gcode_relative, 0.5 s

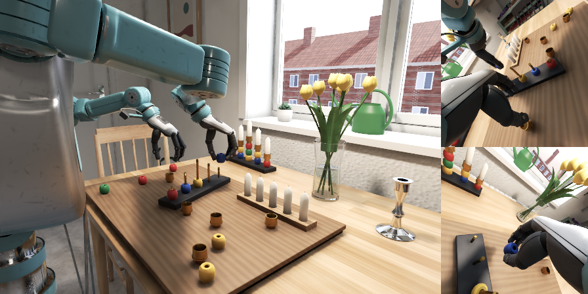R 562 -12 141, 0 0 -100, 84 -54 0, 24, tips 15 26 124, 24 65 125, 6 66 125. L 446 130 129, 0 0 -100, -61 80 0, 52, tips 15 -13 124, 24 -80 125, 7 -80 125. Base. Camera 19 -706 374, 60 77 -23, 79 -62 0

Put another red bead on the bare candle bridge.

T1 G91 G1 X-11.3 Y42.8 Z-4.4 A-0.1 B-0.2 C2.1 S9.0
T1 M100 (thumb) -0.5 0.3 -0.2
T2 G91 G1 X54.2 Y89.3 Z-29.8 A0.2 B0.3 C20.6 S52.0
